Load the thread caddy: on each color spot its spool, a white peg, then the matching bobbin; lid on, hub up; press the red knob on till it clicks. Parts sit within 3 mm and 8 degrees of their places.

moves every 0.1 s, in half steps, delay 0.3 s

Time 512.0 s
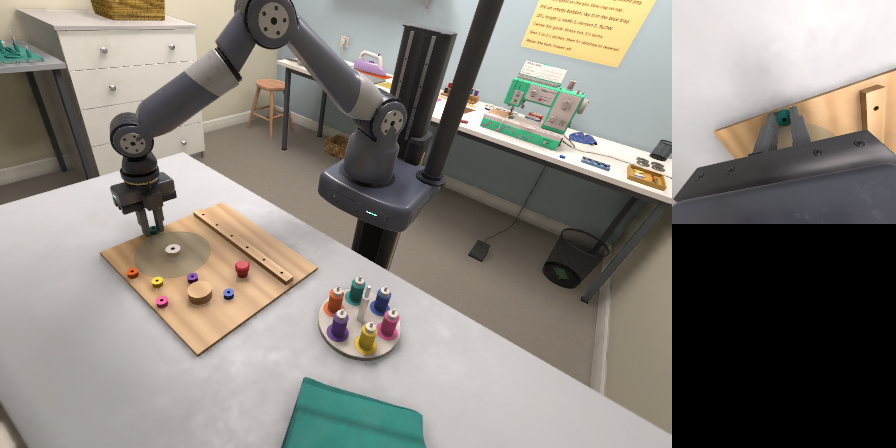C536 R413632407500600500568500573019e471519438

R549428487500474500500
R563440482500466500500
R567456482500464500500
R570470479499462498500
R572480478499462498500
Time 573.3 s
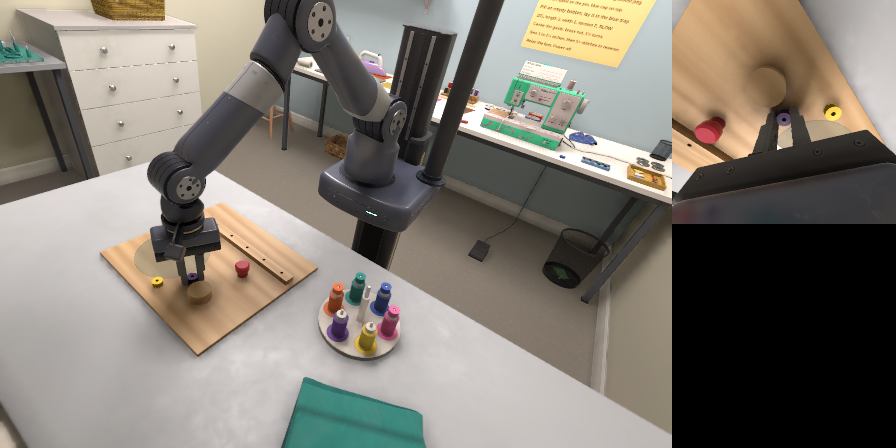C536 R446631373500600500411500455019e488515419

R547428488500512500500
R569436478500516500500
R584450475500520500500
R592468472500522500500
R598480471500522500500
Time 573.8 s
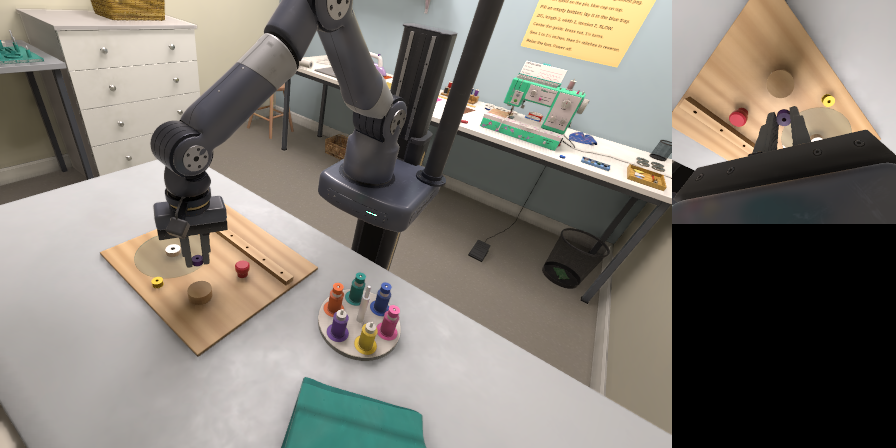C536 R454615371500600500408500461019e498504423

R600490469501524497500
R598494471499524498500
R600496469500524500500
R600498469500524500500
R598500471499524498500
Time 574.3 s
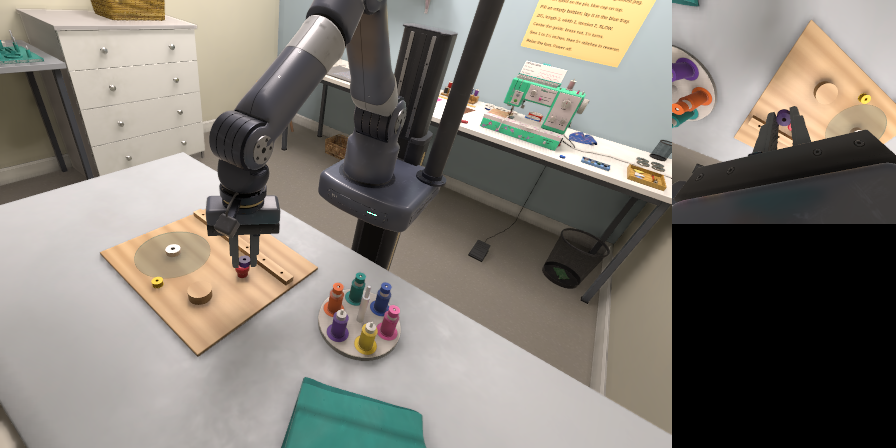C536 R483609362500600500401500484019e513498421

R598500471499524498500
R592502472500522500500
R582506474500520500500
R564514481499516498500
R544518487499512498500
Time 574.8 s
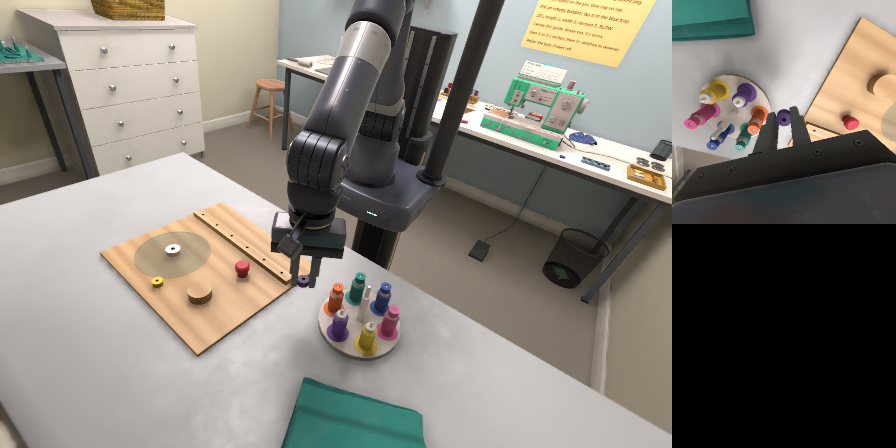C536 R509609353500600500400500506019e525497417

R524518493
R511514498
R503508501
R499504503
hold
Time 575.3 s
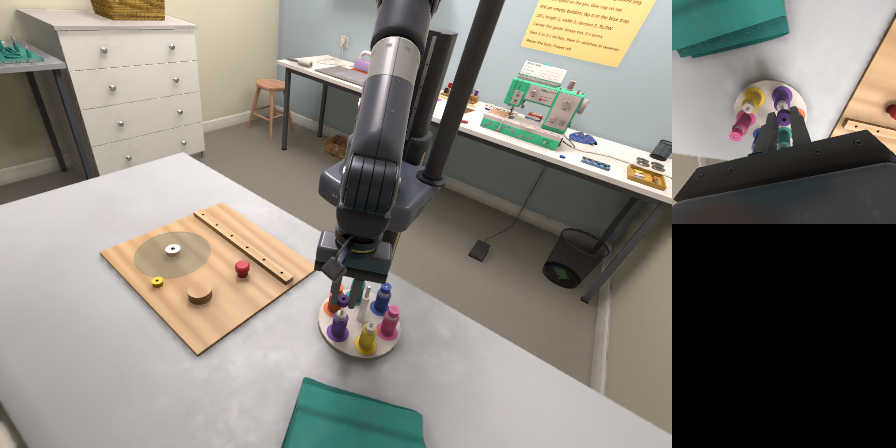C536 R520613350500600500401500515019e529500413

R499500503500502500500
hold
hold
hold
hold
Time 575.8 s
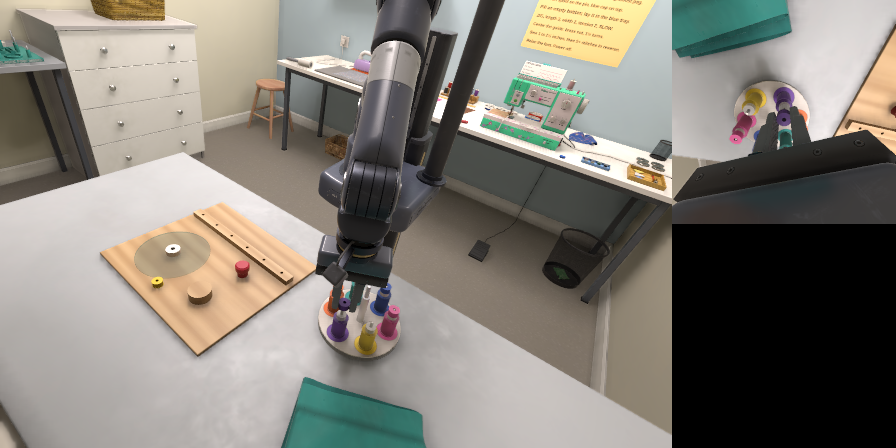C536 R521614350500600500401500516019e529500413

hold
R497498502
hold
hold
R499498503
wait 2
R499502503
R501506502
R501510502
R499510503
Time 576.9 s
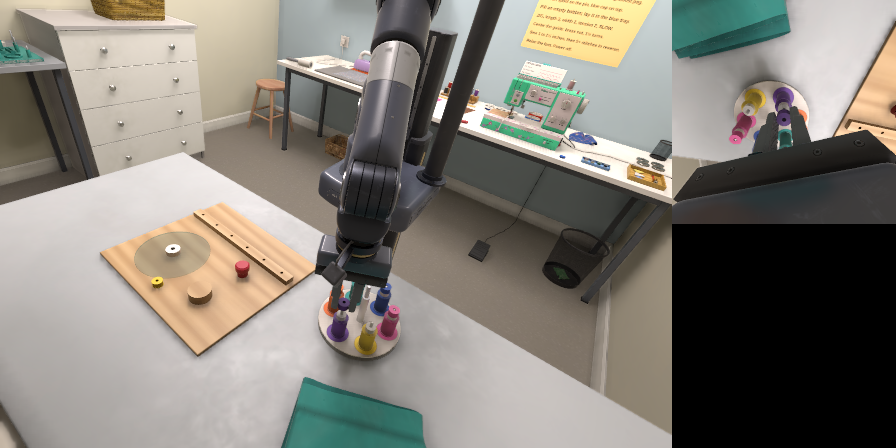C536 R520614350500600500401500516019e529500413

R499510503
R499508503
R499508503
R499510503
R499510503
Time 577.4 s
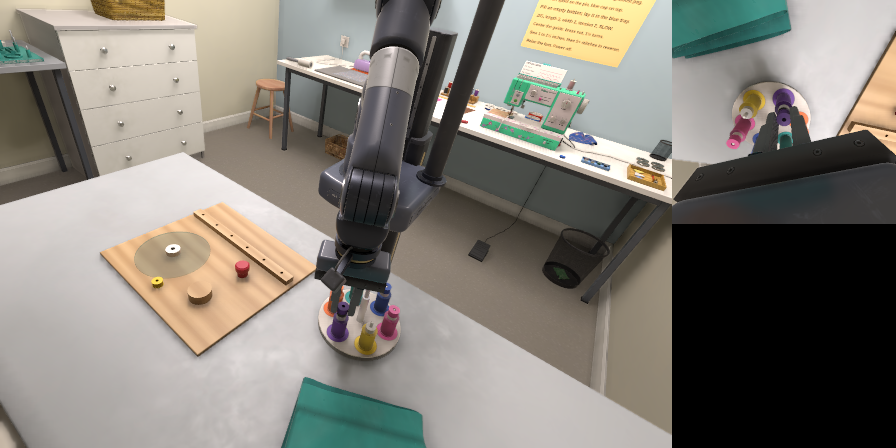C536 R520618350500600500401500516019e529502411

hold
hold
R499500503500500500513
hold
hold
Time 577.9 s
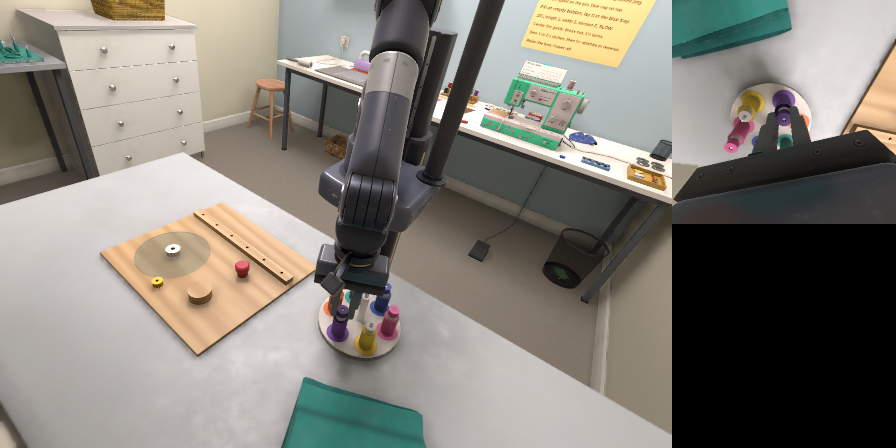C536 R520619350500600500401500516019e529502411

hold
R498494501
R498486501
R495472503
R483458507500498500500
R463454510
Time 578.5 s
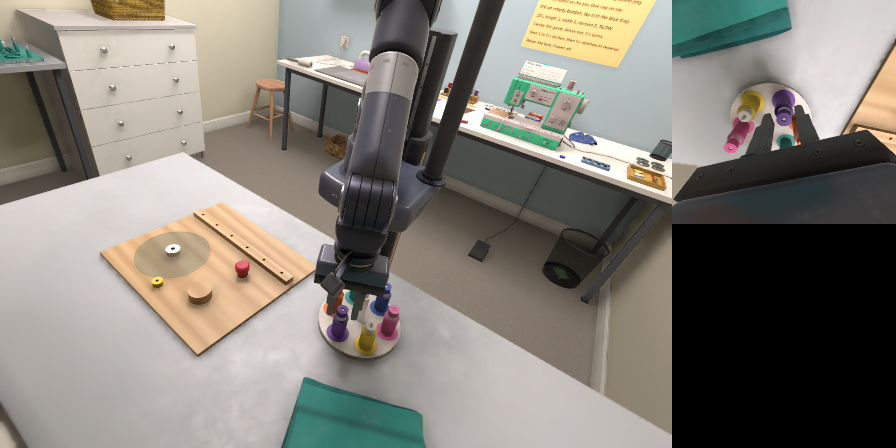C536 R520619350500600500401500516032e529502411

R436466516500498500500
R414480519500496500500
R402492522500496500500
R399498524500496500500
R397500526500494500500
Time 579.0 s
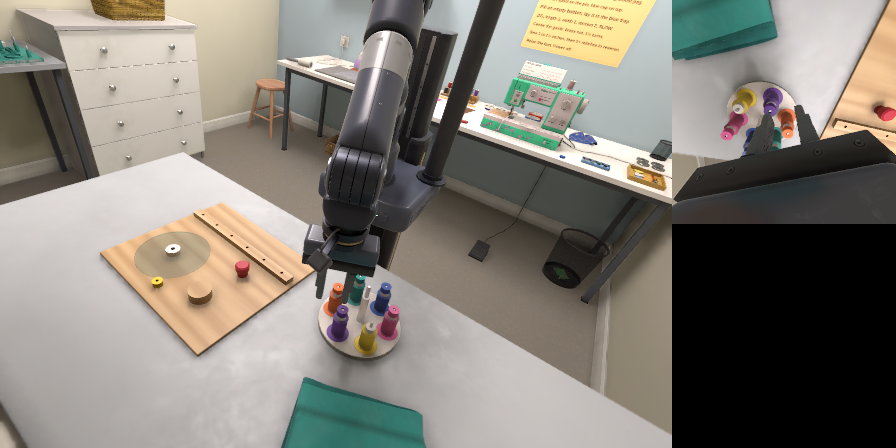C536 R510609352500600500401500514032e524498417

R396500524
R397498523500496500500
R397498523500496500500
R396500524501496502500
R397502523499496503500
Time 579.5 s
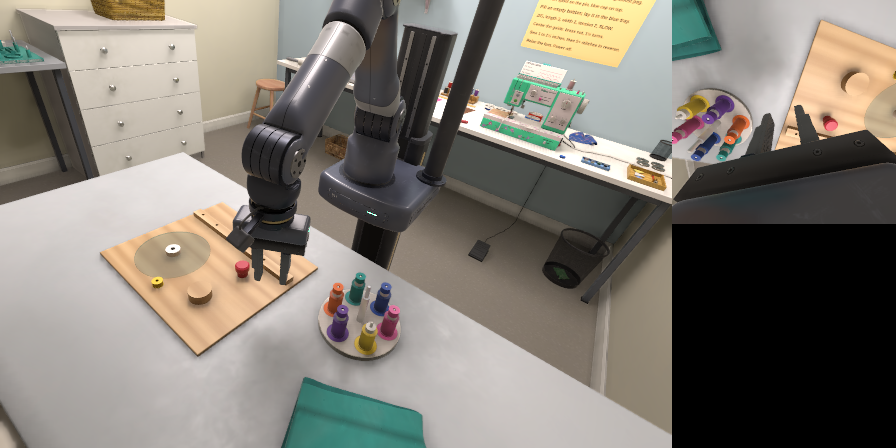C536 R482609358501600500401501510032e510500419

R397506526498494501500
R399510524
R399520522500496500500
R406530522501496502500
R421542519501496502500
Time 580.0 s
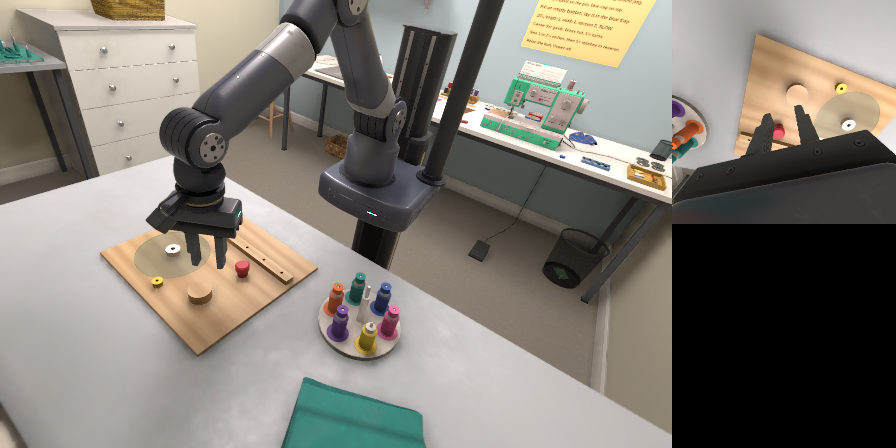C536 R454610364501600499400501505032e496507421

R442550514
R465550509
R482540505
R495528503
R498516501
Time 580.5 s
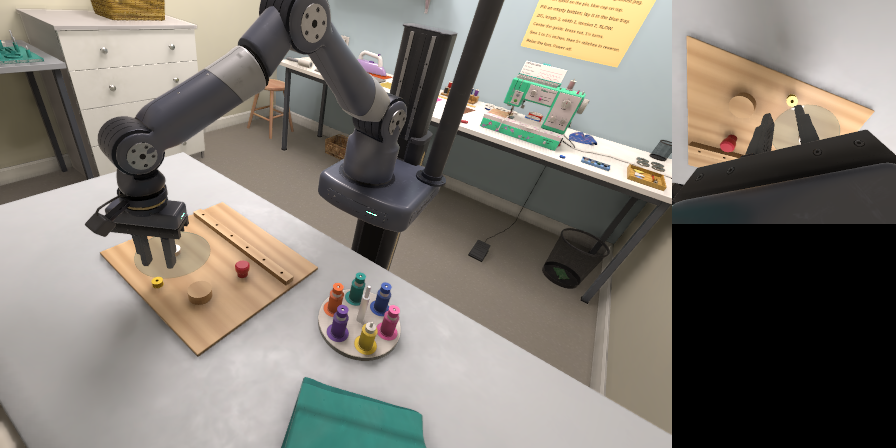C536 R433621368501600500400501503032e483520419

R501508502
hold
hold
hold
hold
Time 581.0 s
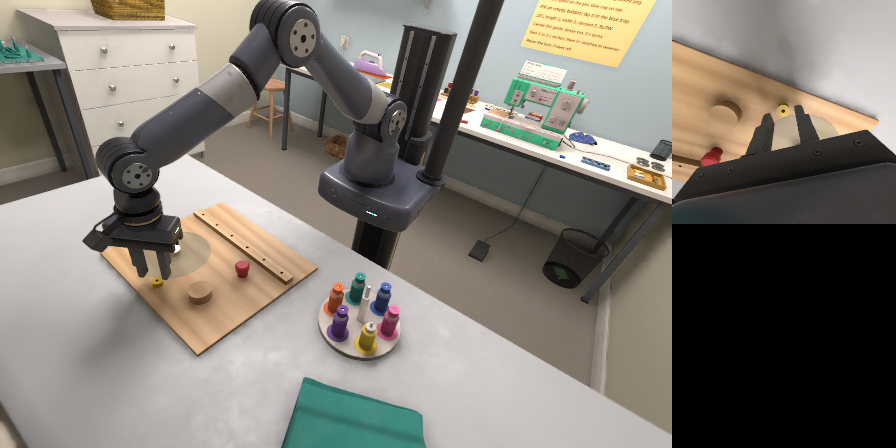C536 R431627369500600500400500503032e482522418

hold
hold
hold
R503498501
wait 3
R501508502
R500516500
R500522500
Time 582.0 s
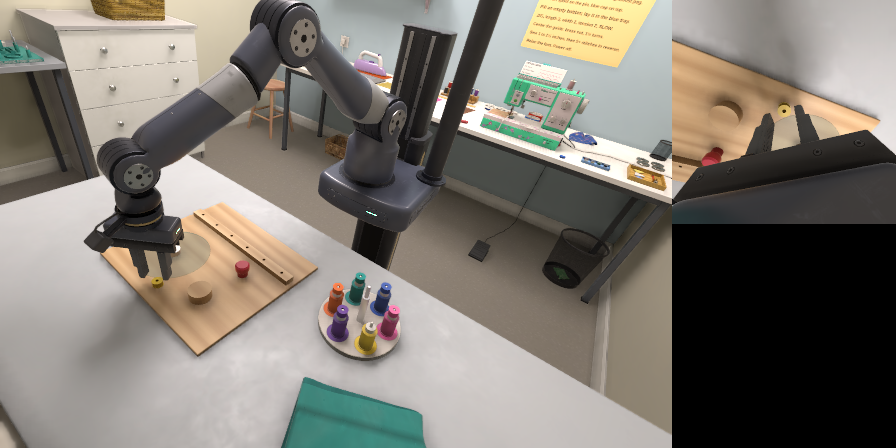C536 R431627369500600500400500503032e482522418

R501520502
R501514502
R501508502500498500482
R501504502
R501502502
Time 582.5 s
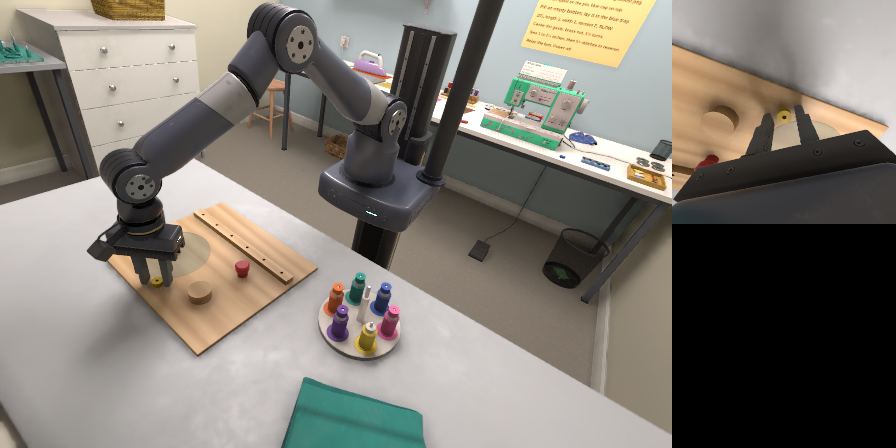C536 R431632368500600500400500502032e481525417

hold
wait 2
R501500502498500501494
hold
hold
R501490502
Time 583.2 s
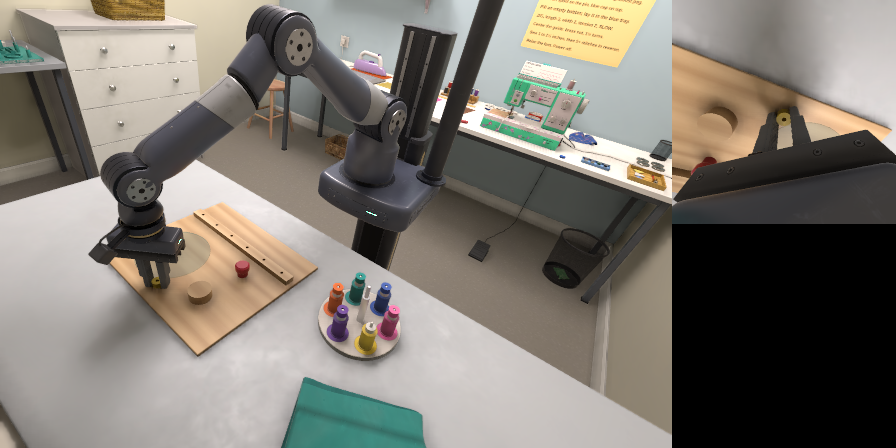C536 R431633368500600500400500502019e481525417

R501478502
R504456499
R512440499
R530426494
R551426490502502499500
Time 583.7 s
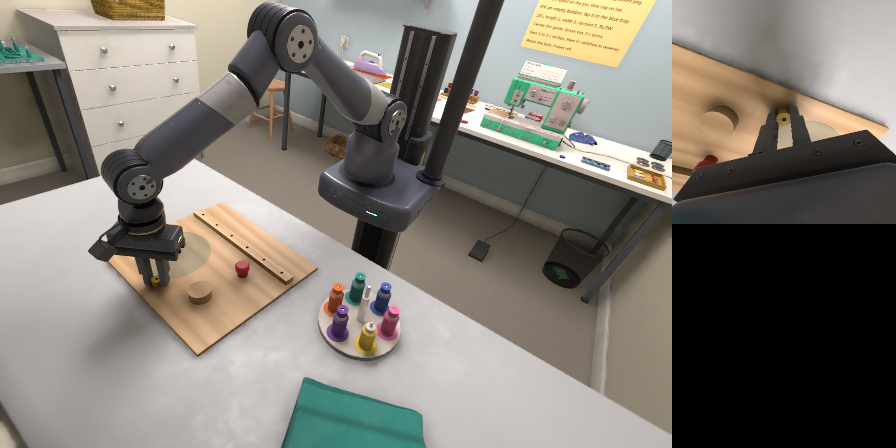C536 R431630368500600500400500502019e482523418

R574438484
R590452481
R603468477
R605480478
R604490476
